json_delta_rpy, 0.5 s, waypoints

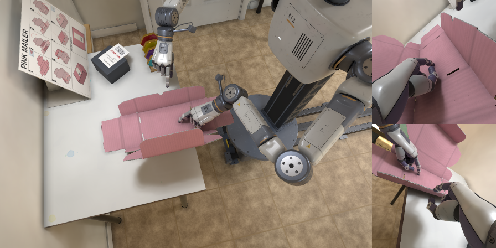R 500 -241 874, 13 15 -98, 60 77 20, 0, tips 31 63 110, 26 109 122, 6 38 79, -10 34 66, -21 36 57. L 489 -28 795, 22 -6 -97, -95 20 -22, 0, tips 33 -78 94, 29 -110 121, 6 -40 64, -10 -37 59, -22 -37 55. Camera 717 344 1761, -18 -36 -92, -87 49 -2

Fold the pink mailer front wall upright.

{"right": {"position": {"x": 1.0, "y": 0.2, "z": -0.8}, "rotation": {"roll": 0.0, "pitch": 0.1, "yaw": 0.0}, "grip": 1.00, "thumb": {"thumb_x": -16.5, "thumb_y": -75.4, "thumb_z": 12.1}, "index": {"index_x": -5.3, "index_y": -3.4, "index_z": 2.0}, "middle": {"middle_x": -1.2, "middle_y": 68.1, "middle_z": 46.0}, "ring": {"ring_x": -2.7, "ring_y": 68.6, "ring_z": 55.5}, "little": {"little_x": -6.5, "little_y": 67.1, "little_z": 45.8}}, "left": {"position": {"x": -5.0, "y": 2.8, "z": -13.6}, "rotation": {"roll": 1.7, "pitch": 3.2, "yaw": -0.1}, "thumb": {"thumb_x": -0.1, "thumb_y": 0.6, "thumb_z": -0.5}, "index": {"index_x": -3.0, "index_y": 30.0, "index_z": 6.0}, "middle": {"middle_x": 0.1, "middle_y": -0.2, "middle_z": 0.2}, "ring": {"ring_x": -0.2, "ring_y": -0.5, "ring_z": 0.1}, "little": {"little_x": 0.3, "little_y": 0.0, "little_z": -0.1}}}
